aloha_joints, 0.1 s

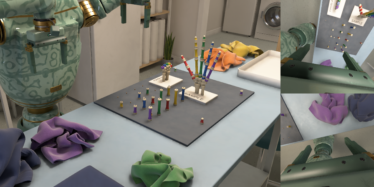R joints 126 44 -89 126 -104 115 -135, 380 -158 1040, 0 0 -100, 0 -100 0, 110. L joints 142 49 -97 110 -103 128 -72, 423 221 1132, 1 -1 -100, 100 1 1, 110. Torso joints 240. Base. Camera 1231 -681 1391, -59 69 -43, 75 66 2
[2.485, 0.859, -1.697, 1.915, -1.800, 2.229, -1.260, 1.00, 2.196, 0.769, -1.552, 2.202, -1.817, 2.010, -2.358, 1.00, 0.240, 0.000, 0.000, 0.000]

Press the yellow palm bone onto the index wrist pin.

[2.484, 0.863, -1.698, 1.915, -1.801, 2.228, -1.263, 1.00, 2.196, 0.764, -1.552, 2.199, -1.817, 2.011, -2.357, 1.00, 0.240, -0.004, -0.012, -0.005]
